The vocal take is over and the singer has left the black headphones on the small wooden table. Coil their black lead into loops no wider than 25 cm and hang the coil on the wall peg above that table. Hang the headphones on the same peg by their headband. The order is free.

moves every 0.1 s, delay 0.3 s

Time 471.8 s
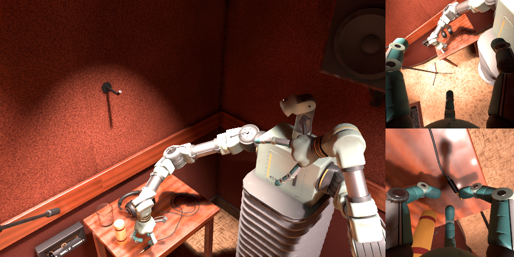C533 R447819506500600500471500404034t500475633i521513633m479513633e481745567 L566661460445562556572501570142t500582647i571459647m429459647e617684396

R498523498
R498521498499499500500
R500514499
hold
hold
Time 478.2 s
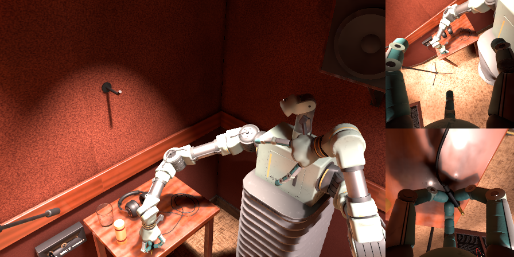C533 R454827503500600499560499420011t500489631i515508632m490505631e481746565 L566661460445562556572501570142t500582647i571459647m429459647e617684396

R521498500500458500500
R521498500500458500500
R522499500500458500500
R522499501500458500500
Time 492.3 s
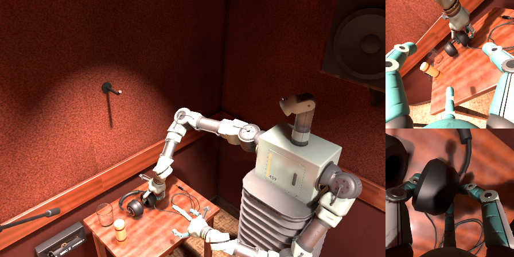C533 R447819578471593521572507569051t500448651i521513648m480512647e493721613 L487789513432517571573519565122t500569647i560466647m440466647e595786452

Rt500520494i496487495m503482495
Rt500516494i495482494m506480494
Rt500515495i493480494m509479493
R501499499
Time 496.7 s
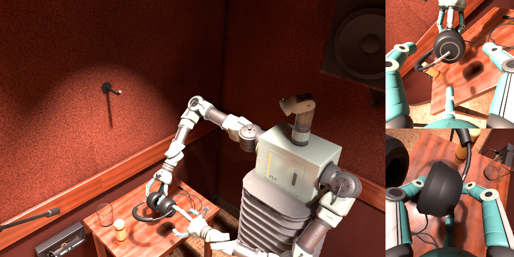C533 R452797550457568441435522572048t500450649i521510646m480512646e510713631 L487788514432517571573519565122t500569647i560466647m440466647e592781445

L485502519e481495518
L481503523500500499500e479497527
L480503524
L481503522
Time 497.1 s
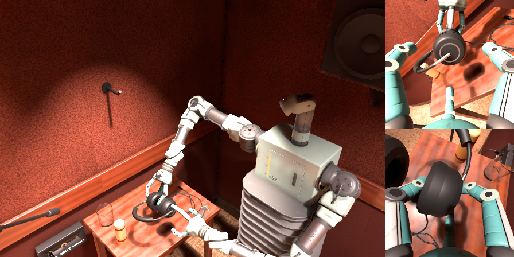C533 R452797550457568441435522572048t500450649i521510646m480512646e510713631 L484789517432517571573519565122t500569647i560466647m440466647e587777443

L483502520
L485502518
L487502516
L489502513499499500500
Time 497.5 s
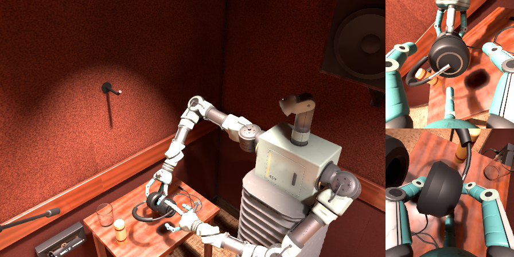C533 R452797551457568441435522572048t500450649i521510646m480512646e510713631 L476791525432518571574518565122t500569647i560466647m440466647e580776454

L493500509
hold
hold
hold
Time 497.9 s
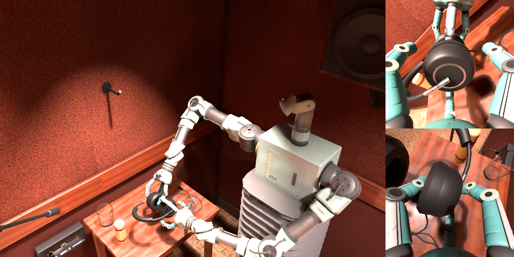C533 R452797551457568441435522572048t500450649i521510646m480512646e510713631 L471792531432518571573518566122t500569647i560466647m440466647e577775461

L502498500
Lt500498500i499500500m501500500
Lt500494500i496502500m504502500
Li496502500m504502500
Li496503500m504502500
Li496503500m504502500
Lt500499500i496503500m504502500
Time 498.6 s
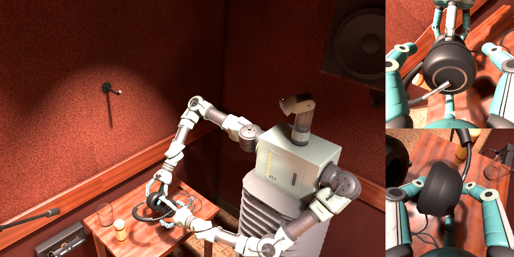C533 R452797550457568441435522572048t500450649i521510646m480512646e510713631 L471792531432518571573519566118t500566647i558466647m441467647e576775462

Lt500498500i495502500m504502500
Lt500497500i495502500m504502500
Lt500497500i495502500m504502500
Lt500497500i495503500m504502500
Lt500497500i496503500m504502500
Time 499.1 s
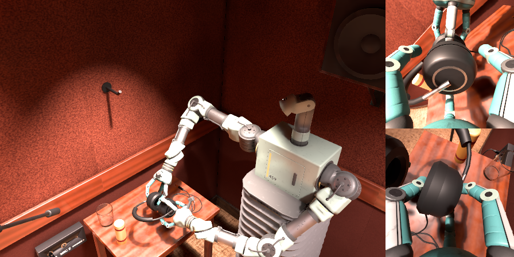C533 R452797551457568441435522572048t500450649i521510646m480512646e510713631 L471792531432518571573519566105t500562647i551471646m448470647e576775462

Lt500496500i496503500m504503500
Lt500496500i496503500m504503500
Lt500496500i495502500m504503500
Lt500497500i495502500m505502500
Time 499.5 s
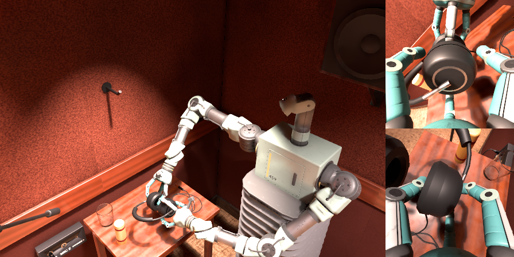C533 R452797551457568441435522572048t500450649i521510646m480512646e510713631 L471792531432518571573519566095t500558647i546474646m452472647e576775462

Lt500497500i500499500m501500500
Lt500496500
Lt500495500
Lt500495500
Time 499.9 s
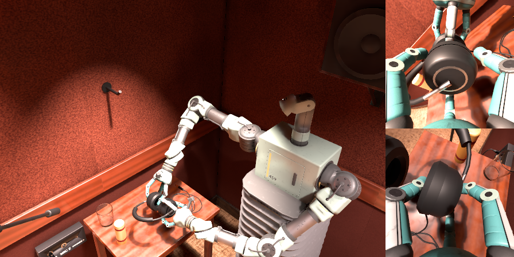C533 R452797551457568441435522572048t500450649i521510646m480512646e510713631 L471792531432518571573519566087t500553647i543475647m455475647e576775462

Lt500500499i499501500
Lt500492499i487508499m513507499
Lt500483497i476514495m524514495
Lt500476495i470517491m530518491
Lm529517492
Li471516492
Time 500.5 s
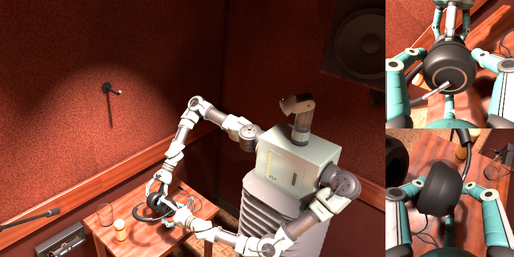C533 R452797551457568441435522572048t500450649i521510646m480512646e510713631 L471792531432518571573519566082t500549646i542476647m457475647e576775462

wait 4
L503497500
L504496500
hold
hold
R501498500 L503497500
hold
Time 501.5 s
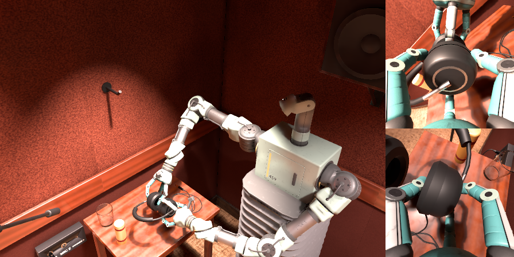C533 R452797550457568440435522572048t500450649i521509646m480512646e510713631 L471792531432518570573519566081t500548646i542475646m457476646e576775461

hold
Rt500485499i505503500m495503500
Rt500474496i507504500m493504500
Rt500474495i509506499m490506499
Rt500479494i505504500m495503500
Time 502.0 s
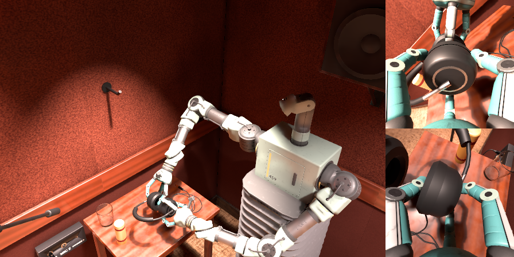C533 R452797551457568440435522572049t500448649i521509646m480512646e510713631 L471792531431519570573519566081t500548646i541475646m457476646e576775461

R502499500t500494499i499501501m501500501
Rt500504502i496499501m504498501
Rt500509503i495499501m504497501
R502499500501500501500t500507502
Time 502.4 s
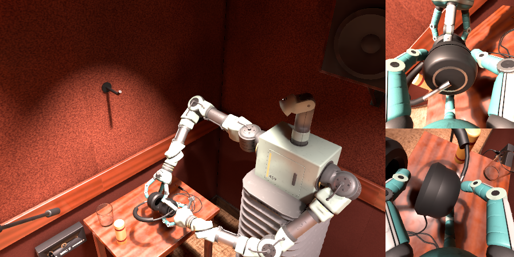C533 R452797550457568440435523572080t500420643i528514646m473516646e510713631 L471792531432519571573518566081t500548646i541475646m457476646e576775461

Rt500504501 Li473517492m530515492
hold
hold
hold
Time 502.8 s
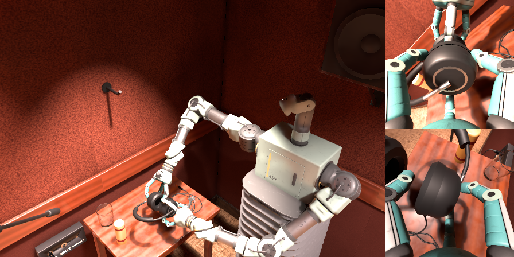C533 R452797551457568441435522573068t500428647i523513647m476513647e510713631 L471792531432519571573518566081t500548646i541475646m457476646e576775461

hold
R501498499
hold
R502498499
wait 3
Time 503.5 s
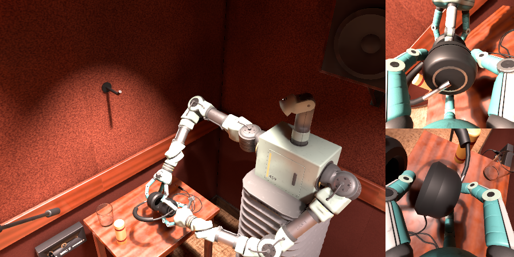C533 R452797550457568441435521573067t500429647i523513647m477513647e510713631 L471792531432519571573518566081t500548646i541476646m457476646e576774461

R506491507
R510483516
R517473525
R520467529
R520468526
R516475520
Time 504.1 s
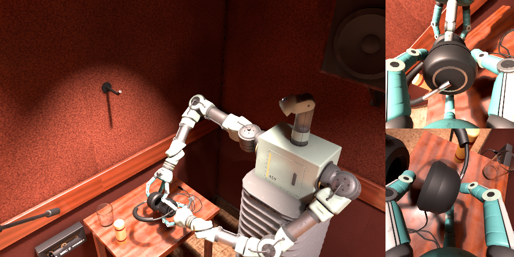C533 R454793554457568441435522573067t500429647i523513647m477513647e515708634 L471792531432519571573518566081t500548646i541476646m457476646e576775461

R509485511
hold
R502498500
hold
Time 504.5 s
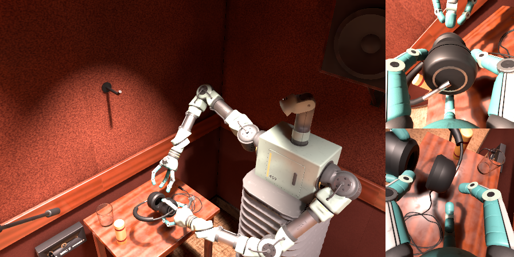C533 R461783563457568441435521573067t500429647i523513647m477513647e522696637 L472792531432519571573518566081t500548646i541476646m457476646e576775461

hold
hold
hold
R502499501
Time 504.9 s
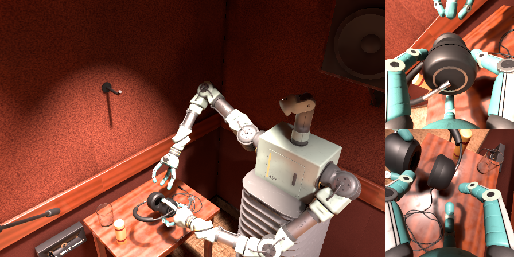C533 R461782563457568441435521573067t500429647i523513647m477513647e523696637 L471792531432519571573518566081t500548646i541476646m457476646e576774461

hold
R502499501
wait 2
R505500501500503498500t500518500i511506494m490506494
R508502504500507496500t500521500
R513505507500513493500t500519499e515516511
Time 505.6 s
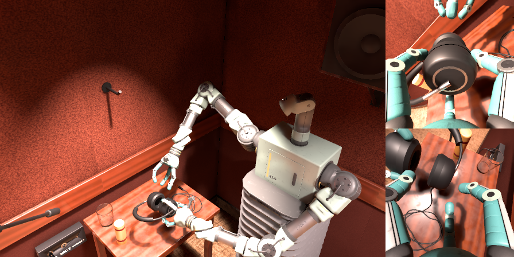C533 R461783564457568441435521573067t500429647i523513647m477513647e523696637 L471792531432519571573518566081t500548646i541476646m457476646e576774461

R517506510500518490500t500512500i503502497m497502497
R522509512500523487500t500512494m499501498
R525511514501527485500t500505498i497499498m503499498
R526512515501529484500t500511499i487493495m513493495
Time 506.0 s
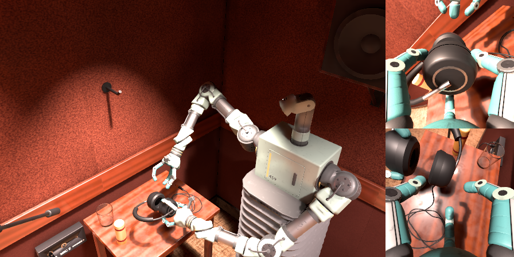C533 R463784566455571446445525579067t500451647i533518641m468518641e528700641 L471792531432519571573518566081t500548646i541476646m457476646e576774461

R526512515501530484500t500503496i501501500m499500500
R526513516501530483500t500507498i496497499m504497499
R526513516501530483500t500497498i507504502m493504502
R526515515501530483500t500499498
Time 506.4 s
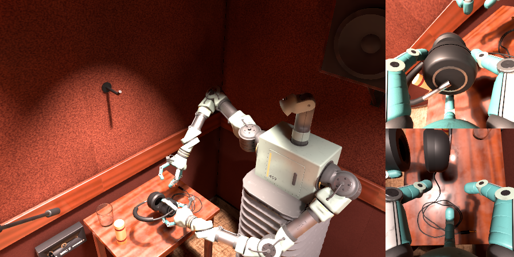C533 R472789571453580462480532592049t500462644i526515637m474515637e535707644 L471792531432519571573518566081t500548646i541476646m457476646e576774461

R526516513501531484500
R526520511501530484500t500500498
R527522508501530484500
R527525506501530483500
